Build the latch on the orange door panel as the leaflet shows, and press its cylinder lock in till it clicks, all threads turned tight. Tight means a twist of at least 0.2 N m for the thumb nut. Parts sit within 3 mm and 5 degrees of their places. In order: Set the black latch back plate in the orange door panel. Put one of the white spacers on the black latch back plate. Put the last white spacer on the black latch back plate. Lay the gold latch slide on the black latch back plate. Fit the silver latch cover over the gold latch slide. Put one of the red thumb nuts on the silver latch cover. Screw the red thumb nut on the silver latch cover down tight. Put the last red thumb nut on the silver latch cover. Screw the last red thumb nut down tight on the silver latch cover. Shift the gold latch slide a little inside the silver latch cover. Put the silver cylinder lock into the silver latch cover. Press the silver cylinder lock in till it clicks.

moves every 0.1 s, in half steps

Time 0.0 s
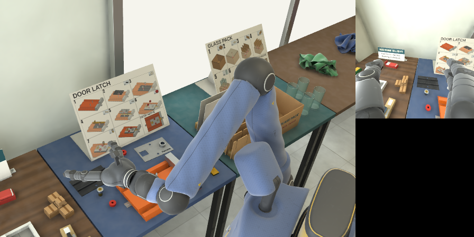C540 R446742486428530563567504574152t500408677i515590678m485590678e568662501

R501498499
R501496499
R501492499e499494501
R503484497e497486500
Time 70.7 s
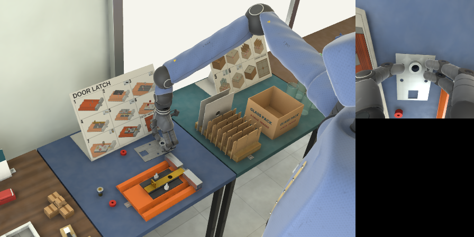C540 R504812585502600497557496418042t500467659i515532661m485531660e592668608

R500506497
R500504497
R501502496
R501504496
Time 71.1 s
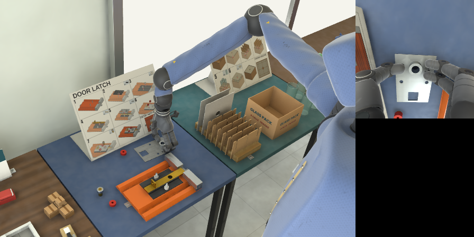C540 R504813585502600497557497418042t500467658i515532661m485531660e591668608

R501506499
R500496497
Rt500500501
hold
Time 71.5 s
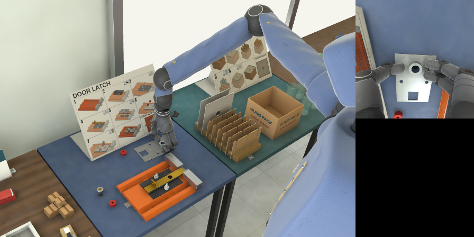C540 R503813585502600497557497418042t500467658i515532660m485531660e591669608

hold
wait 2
R503498497t500506500i500495500m500495500
hold
Ri500495500m500495500
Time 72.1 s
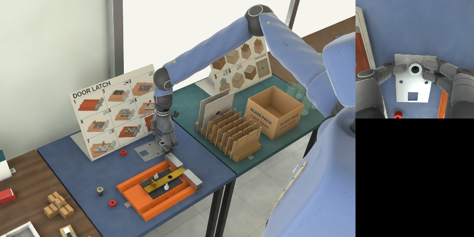C540 R504813585502600497557497418033t500472658i515528660m485527660e591669608

Rt500503500i500495500m500495500
R500498497i500495500m500495500
Rt500502500i500495500m500495500
Rt500503500i500495500m500495500
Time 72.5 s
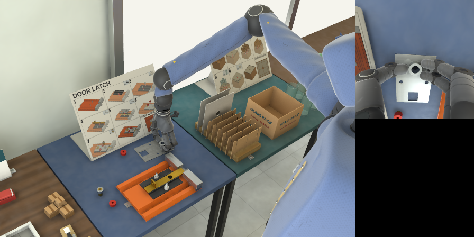C540 R504813585502600497557497418025t500474658i515522660m485522660e591669608

Ri500495500m500495500
Rt500503501i500495500m500495500
Rt500503498i500497498m500497498
Rt500510495i500491495m500491495
Rt500517490i500486492m500486492
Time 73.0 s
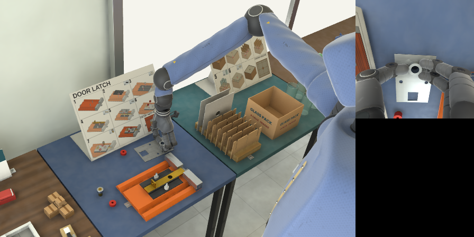C540 R504813585502600497557497418020t500476658i515519660m485519660e591669608

Rt500518490i500485492m500485492
Rt500519490i500483492m500483492
Rt500519490
Ri500482491
R500496497m500483491
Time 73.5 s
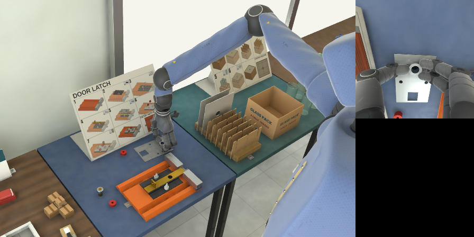C540 R504813585502600497557496418019t500477658i515519660m485519660e591669608

R500482497
R501466496
R503448486501500504500
R507438473504500507500
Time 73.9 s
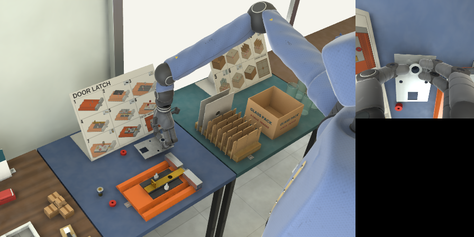C540 R504805583500600498557498418019t500477658i515519660m485519660e594665609

R509436459510498513500
R509442448514498520500e543502514
R512446433519496527500e553508518
R516452423520496528500e538500512
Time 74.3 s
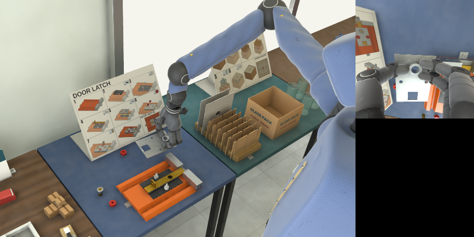C540 R506793572484598510557518420019t500477658i515519660m485519660e603662611

R516456406510496518500e500484497
R517464394499496501500
R513478401489494486500
R511492418480496475500
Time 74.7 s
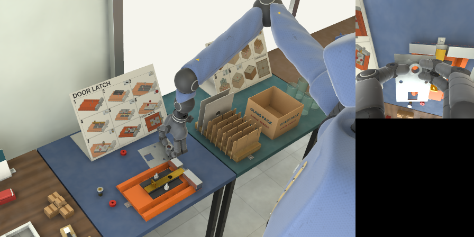C540 R510787550485599507560515421019t500478658i515519660m485519661e598658609

R509502431480498472500
R511508438484498476500
R509518439489498483500
R509526442493498490500e459520485
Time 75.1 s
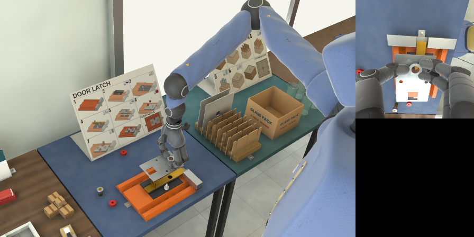C540 R512791537500600497562498422019t500477658i515519660m485519661e586660605

R508530460e472520489
R504530479499500499500
R503520491m500482490
R501506499
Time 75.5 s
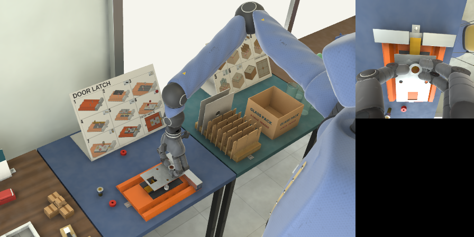C540 R513797533501600496562496422019t500477658i515519660m485519661e581664603

hold
hold
hold
R497498497
R497502497499500499500
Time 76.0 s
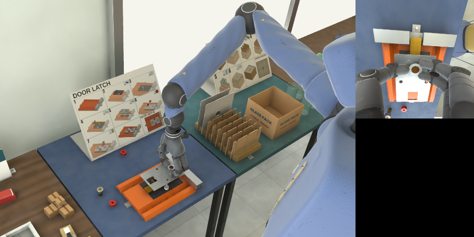C540 R512797533502600496562496422019t500477658i515519660m485519661e581664603

R499508496
R499512496497500500500
R500512497
R500510497
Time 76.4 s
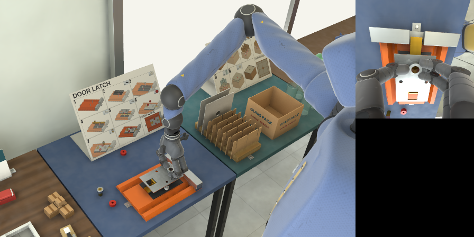C540 R512800533502600494562494422019t500477658i515519660m485519661e581667603

R500504497
R500500497
hold
hold
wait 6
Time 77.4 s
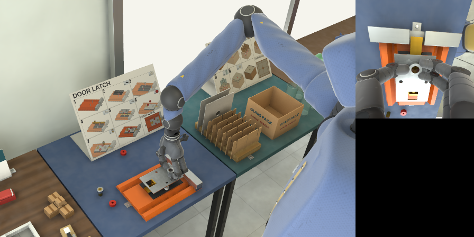C540 R512801533502600494562494422019t500477658i515519660m485519661e581667603

R501498496499500499500
R500498494
hold
R500500497
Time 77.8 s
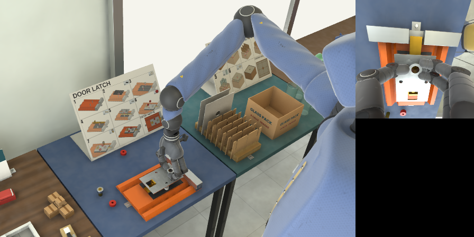C540 R512801533503600494562493422019t500477658i515519660m485519661e581668603

R501504496
R501506496t500518491i500482490m500482489
R500506497
R500508497
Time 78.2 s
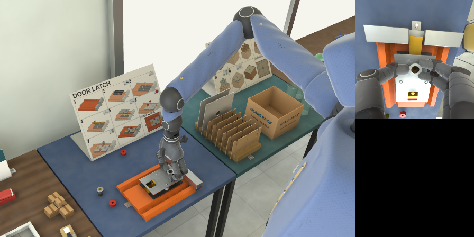C540 R512803533503600493562493422019t500477658i515519661m485518660e580669603

R500508497
R500508497
R500508497
R501508496
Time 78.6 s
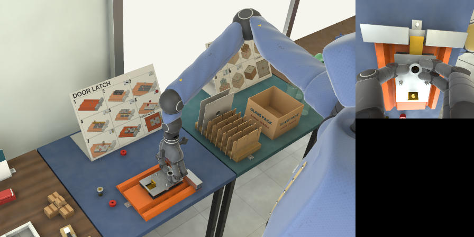C540 R512806533503600493562493422019t500477658i515519661m485518660e580671603

R501506496
R500504497
hold
R500496497
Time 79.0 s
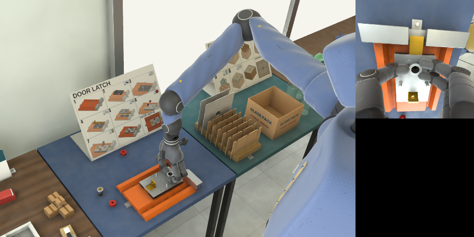C540 R512806533503600494562493422019t500477658i515519661m485518660e580671603

hold
hold
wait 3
Ri500483490
Rt500509496i500491496m500491495
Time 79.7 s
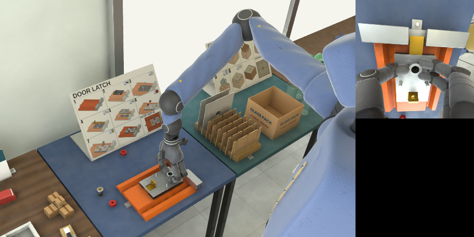C540 R512806533503600494562493422019t500477658i515519661m485518660e580671603

Rt500499500i500499500m500500501
Rt500498500i500502500m500502500
Rt500497500i500503500m500503500
Rt500497500i500504500m500504500
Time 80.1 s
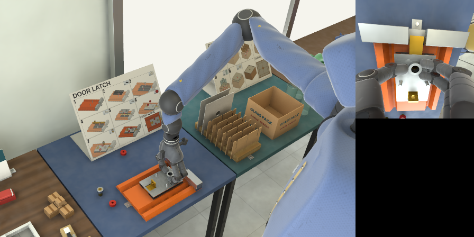C540 R512806532503600494562493422024t500474658i515521661m485521661e580671603

Rt500492500i500510499m500510499
Rt500491501
Rt500492501i500506499m500506499
Rt500494501m500502500
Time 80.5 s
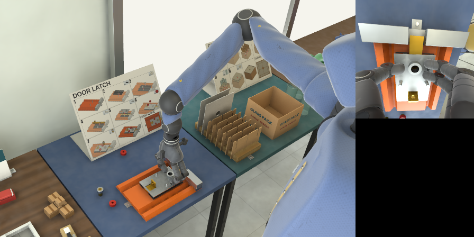C540 R512806532503600494562493422041t500466658i515530660m485529660e580671603

Rt500496501
Rt500498501
hold
Rt500500501
Rt500501501
hold
Rt500501501
Rt500502501
hold
Rt500502501
hold
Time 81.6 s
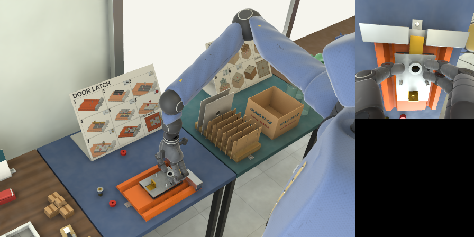C540 R512806533502600494562494422040t500468659i515530660m485530660e580671603

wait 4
R503498497
Rt500501500
hold
hold
hold
Rt500499500
hold
hold
R500482497t500493505i500508506m500509506
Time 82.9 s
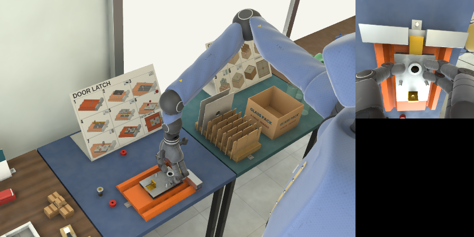C540 R512806533503600494562493422040t500468659i515530660m485530660e580671603

R500464497t500486514i500509510m500510510
R500446497t500489511
R500438497i500506506m500506506
R500438497
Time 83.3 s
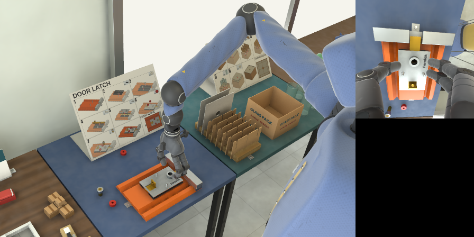C540 R512794533502600494562494422063t500455671i515541671m485541671e582665604

R500448497e507466499
R499468499i500501501e504478499
R500488497t500502498
hold
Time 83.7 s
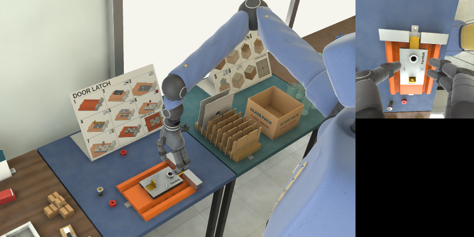C540 R512789532503600493562493422064t500456670i515543672m485543672e583660604

Rt500500499
hold
Rt500492504i500506503m500507503
Rt500477509i500522508m500522508
Rt500467509i500534508m500532508
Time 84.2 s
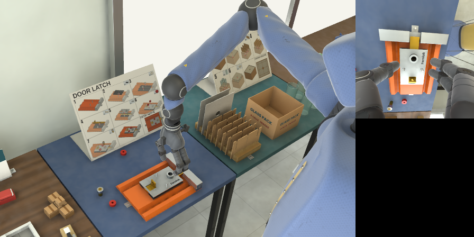C540 R512789533503600493562493422081t500447675i515551676m485551676e583660604

Rt500462502i500533503m500538502
Rt500473498i500526498m500525499
Rm500515498
Rt500494499
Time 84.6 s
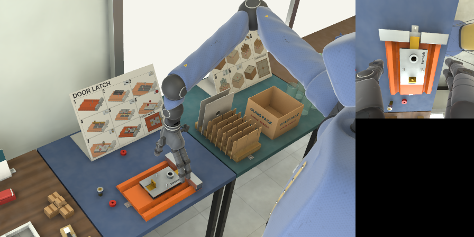C540 R512789533503600493562493422152t500409677i515588678m485588678e583660604

Rt500498500
R500494497t500505500i500496500m500496500
R499478499t500514500i500488500m500488500
R496462499501498501500i500488500m500489500
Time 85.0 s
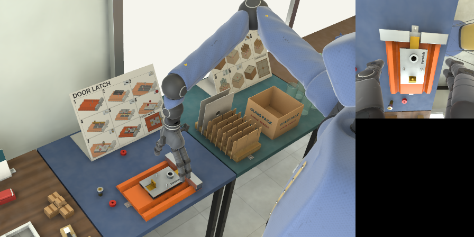C540 R512787533503600493562493422148t500414678i515584678m485585679e584659604

R486458506503492503500t500510499i500489499m500490499
R478464514504486504500t500507500i500489500m500490500
R470472519504482507500t500506500i500488500m500489500
R470480519506480511500t500506500i500488500m500488500
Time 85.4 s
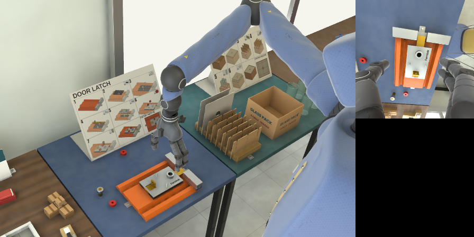C540 R507780536499600496570498428122t500425677i515569678m485571678e585654603

R473486516509482514500t500507500i500488500m500489500
R475488514511482514500t500507500i500488500m500489500e506488500
R478490514511482514500t500508500i500488500m500488500e506488500
R479490513510482513500t500508500i500488500m500489500
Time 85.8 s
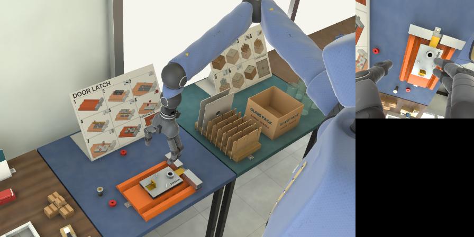C540 R501777540489599502579510439099t500434677i515554678m485557678e586652603

R479492513510482513500t500509500i500488500m500488500
R479496513511482514500t500509500i500488500m500488500
R479496513513482513500t500510500i500488500m500488500
R477498512511482511500t500509500i500488500m500488500
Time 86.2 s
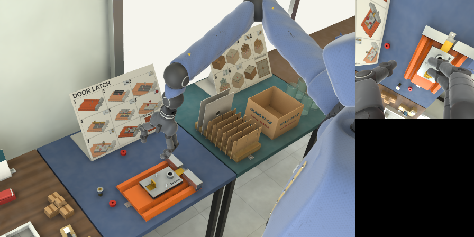C540 R496777544479597508585522452074t500445677i515540678m485543678e587651603

R476498513510480510500t500511500i500488500m500488500
R478500514511480508500t500511500i500495500m500488500
R478500514513480507500t500512500i500495500m500494500
R476500513511480506500t500512500i500496500m500495500e499500499
